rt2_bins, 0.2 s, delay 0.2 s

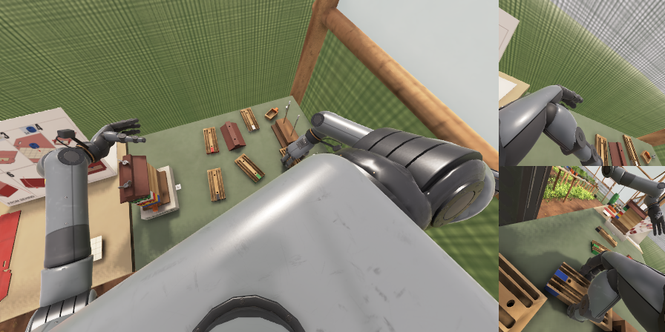R 264 -389 16, 0 0 -100, 17 99 0, 53, tips 17 11 124, 27 80 125, 6 80 125, -13 40 61. L 616 88 211, -9 -91 -39, -97 -2 25, 96, tips 17 13 122, 29 -106 123, 6 -107 125, -18 -107 121. Base. Camera 100 -34 692, 35 -24 -91, -57 -83 0

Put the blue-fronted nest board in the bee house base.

0 126 123 148 128 128 128 154 128 128 128 128 128 128 128 128 128 128 129 127 128 128 128 128 128 128 0 128 128 128 128 128 128 128 128 128 128 128 128 128 128 128
